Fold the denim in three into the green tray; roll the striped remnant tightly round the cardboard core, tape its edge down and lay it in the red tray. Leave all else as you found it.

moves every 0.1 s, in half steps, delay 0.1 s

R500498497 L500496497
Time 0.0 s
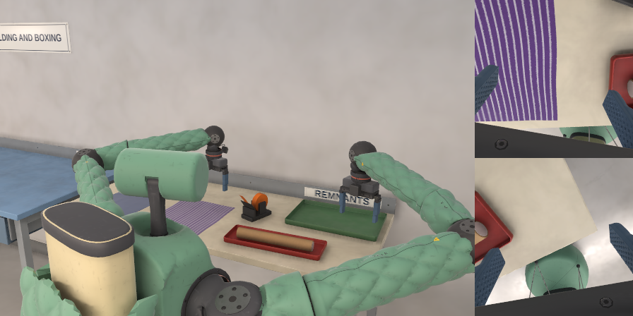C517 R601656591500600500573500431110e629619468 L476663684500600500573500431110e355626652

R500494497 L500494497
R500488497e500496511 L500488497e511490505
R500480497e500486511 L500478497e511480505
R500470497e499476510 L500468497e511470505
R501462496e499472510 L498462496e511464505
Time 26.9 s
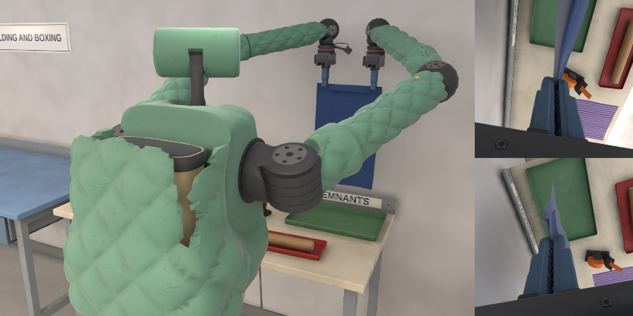C517 R632560677500600499451500413002e634538553 L589560700500600500450500413003e470528656

hold
R500498494
hold
hold
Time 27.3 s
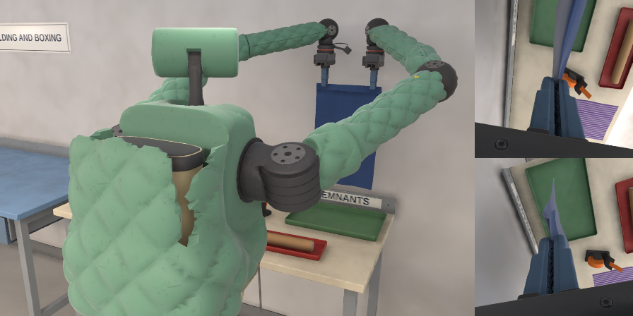C517 R632560676500600499451500413002e634538553 L589560700500600500451500413003e471528656

hold
R496538516500498500500 L493540513500498500500
R499582533500496500500 L495582526500494500500
R501610540500494500500 L498610531500494500500e523568519
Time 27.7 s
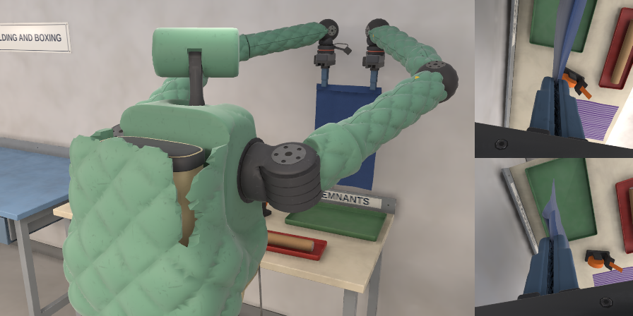C517 R631565678500600500452500412002e634542556 L589565702500600500452500413003e470533659

R501604534501494499500 L498606526500496500500e519560515
R499598513 L495598509e512558517
R494590494 L490590493501498499500e505558518
R485580475 L484580473e496550518
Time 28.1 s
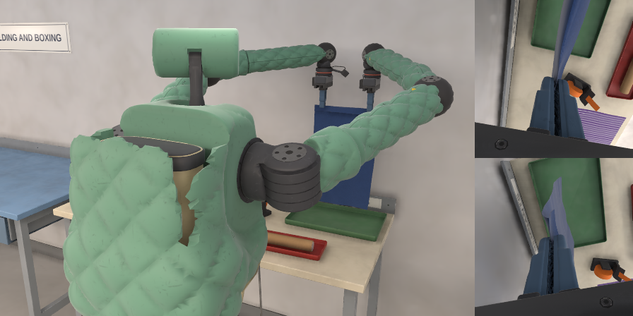C517 R633588684500600500454500411002e637552556 L589588707500600500454500411003e467541663

R476572461 L476572461e489544517
R472568448 L471568450e482540519
R468568441 L468568441e476540519
R466564440 L466564440e478536517
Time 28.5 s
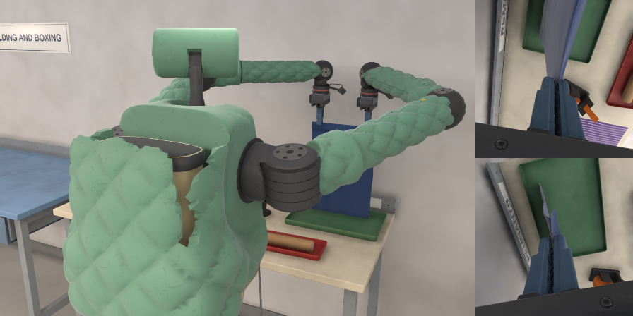C517 R628604676501600500454501411002e644558547 L585604698500600501454501411003e458546668

R466566437 L466566437e481534515
R467564439 L466564437e482534513
R470562441 L469562440e486536512
R473560453 L473562453e495540511
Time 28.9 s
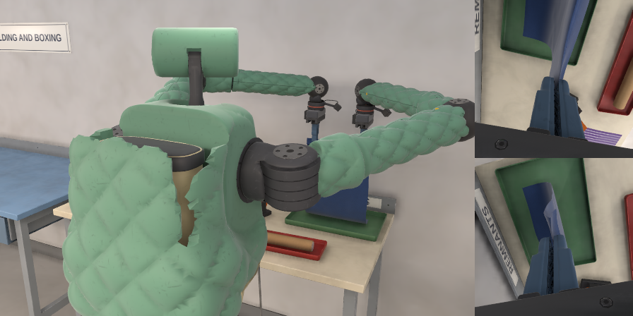C517 R622618663501600500454501411002e650564538 L578618685500600501454501411003e451550671

R481562465 L481562468e504542510
R491560486 L490562488e516542507
R500562506 L500562506e524542504
R511560527 L511560527
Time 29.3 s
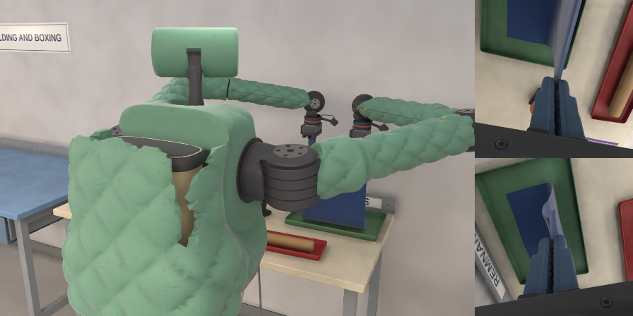C517 R619630658501600500454501411002e652569535 L575630680500600501454501411003e449554672

R519560543 L518558545
R525558555 L524558556
R527556562 L527556562e561558494
R528556563 L528556563e565556490
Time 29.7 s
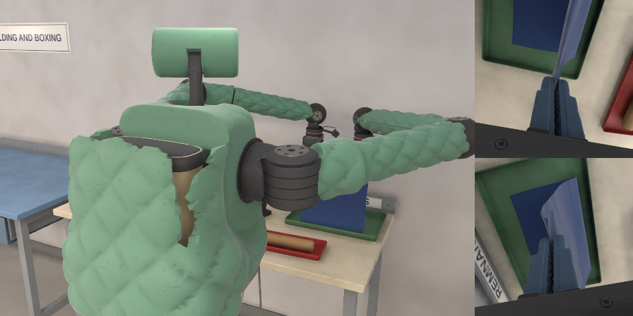C517 R624645668500600500454500411002e648577545 L580645690500600500454500411003e457565672

R530554564 L530556564e570562487
R528556563 L528556563e573564484
R528554560 L527556559
R522554549 L522554549
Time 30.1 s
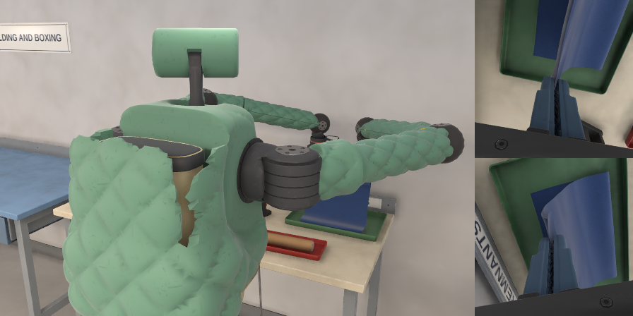C517 R630656680500600500454499411002e643582554 L586656702500600500454499411003e465572670

R515552534 L515554534
R505552515 L505552515
R497550497 L496550499e531548488
R485550478 L487548479e517542494
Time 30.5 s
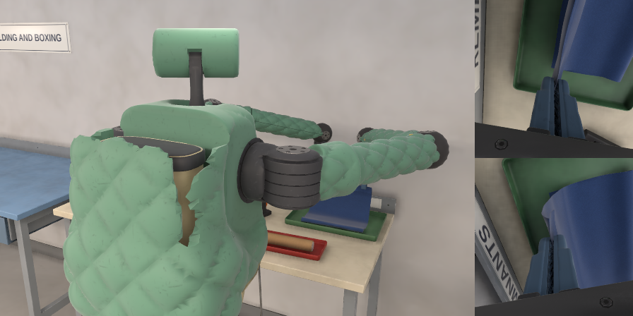C517 R634668687500600500454500411002e638589561 L590668709500600500454500411003e472581668

R479546461e500528497 L478546462e504534501
R473546450 L473548450e493534502
R472544445 L470546444e492534503
R469548443 L469548443e492536503
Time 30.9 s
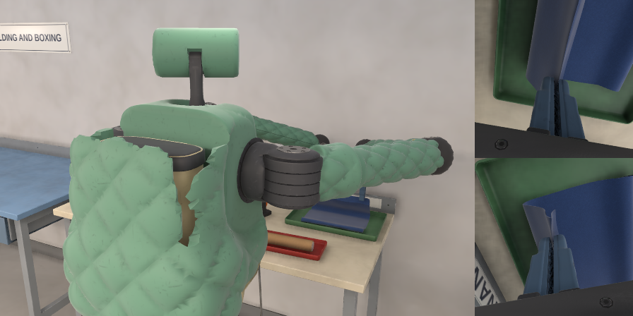C517 R630680679501600500454500411002e643593554 L586680701500600501454501411003e467585670

R470548444 L469548443e490532502
R472548445 L472548445e494532500
R476542452 L475544454e499532499
R479544464 L481544465e507536496
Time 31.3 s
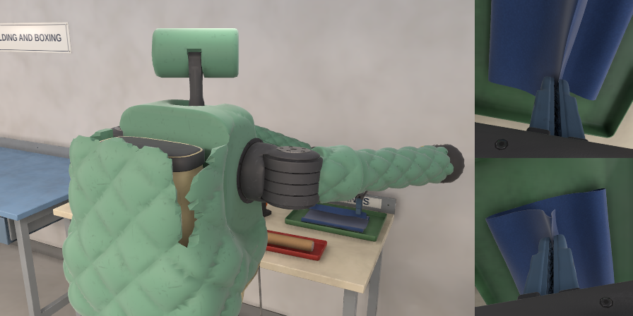C517 R624690668501600500454501411002e646597547 L581690690500600501454501411003e462588672

R488542478 L485540478
R491536489 L491536489
R494534494 L496536493
R497520497 L497518497
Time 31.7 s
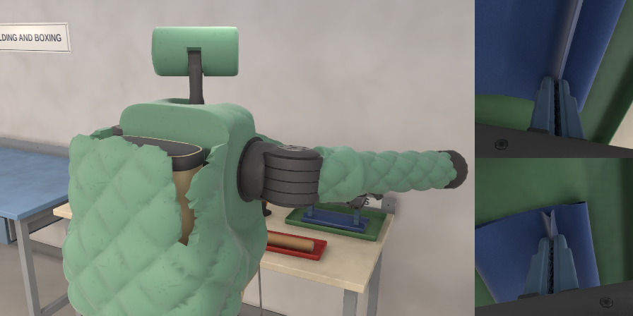C517 R622699664500600500454500411002e646601547 L578699686500600500454500411003e462593672

hold
hold
hold
hold
